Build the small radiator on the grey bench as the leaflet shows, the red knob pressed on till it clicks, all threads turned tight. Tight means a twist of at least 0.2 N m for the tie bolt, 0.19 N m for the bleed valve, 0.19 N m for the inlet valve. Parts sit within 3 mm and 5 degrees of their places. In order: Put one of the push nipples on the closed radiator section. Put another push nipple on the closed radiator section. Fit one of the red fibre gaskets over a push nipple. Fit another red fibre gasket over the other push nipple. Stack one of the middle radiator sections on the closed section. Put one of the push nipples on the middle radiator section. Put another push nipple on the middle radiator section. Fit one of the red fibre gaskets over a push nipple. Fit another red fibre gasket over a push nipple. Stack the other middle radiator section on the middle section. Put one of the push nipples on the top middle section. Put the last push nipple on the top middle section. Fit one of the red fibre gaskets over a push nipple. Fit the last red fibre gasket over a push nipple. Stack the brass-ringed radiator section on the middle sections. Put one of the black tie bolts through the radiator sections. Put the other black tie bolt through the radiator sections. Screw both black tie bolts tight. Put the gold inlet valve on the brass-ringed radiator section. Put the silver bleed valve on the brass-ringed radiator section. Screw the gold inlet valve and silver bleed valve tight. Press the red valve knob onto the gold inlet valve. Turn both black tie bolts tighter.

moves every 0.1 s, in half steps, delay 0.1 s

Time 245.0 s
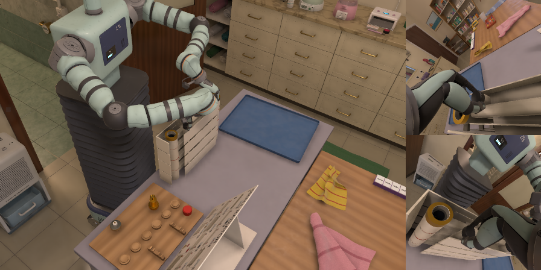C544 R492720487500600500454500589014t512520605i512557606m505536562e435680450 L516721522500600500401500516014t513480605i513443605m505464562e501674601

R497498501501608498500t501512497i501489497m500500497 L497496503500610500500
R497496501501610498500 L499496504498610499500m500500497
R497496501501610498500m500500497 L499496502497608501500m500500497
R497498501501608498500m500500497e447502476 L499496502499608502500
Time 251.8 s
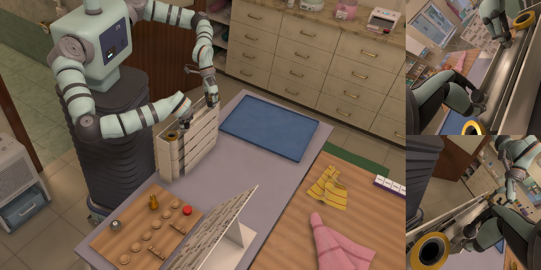C544 R492721487499600500528501596022t513515604i513563605m506536562e420683440 L516721522499600501440499580021t512484604i513437605m505464562e502676615

R499496504500390500500 L499496502500390500500
R497496501500398500500t500502500i500497500 L499496502500398500500t501497500i500503500
R497496501498434499500t500508500i500491500 L497496501501434498500t501495500i500505500
R497496503497474501500t500502500i500498500 L497494501503472499500t500495500i500505500
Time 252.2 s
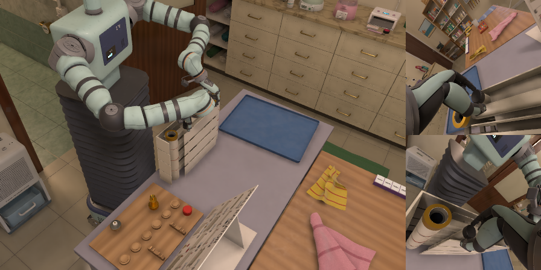C544 R492721487500600501449499586021t513516604i513563605m506536562e436679450 L516721522499600499401499511021t512483604i513438605m505464562e501674600

R497496503497496501500t500506499i501494499m500500499 L497496503503496499500t500496500i500506500
R497498503498512499500t501510498i502490498m500500497 L497496503503512499500t500496500i500506500
R497498503498552499500t501512498i502489498 L497498503500550500500t500500499i500502500
R497498501498590499500i501491498m500500497 L497498501499590502500t500496499i500505499
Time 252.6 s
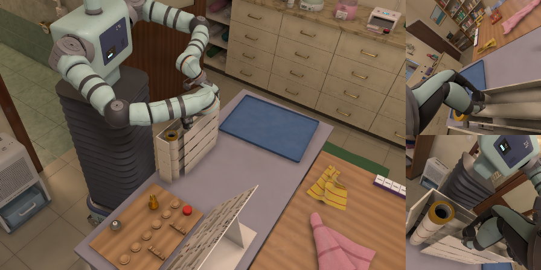C544 R492721487500600500442500582013t513521604i513557605m506536561e438678451 L516720522501600500400501503014t513479605i513443606m505464562e500673597

R497498501500606500500i501491497m500500497e428532453 L499498504500606500500t500491498i501509497m500500498
R497498501500610500500 L499498504500610500500t501489498i502511497m500500497
R497498501501608498500m500500497 L499496504500610500500
R500498500501608498500 L499496504498610499500t501489498i502512497m500500497
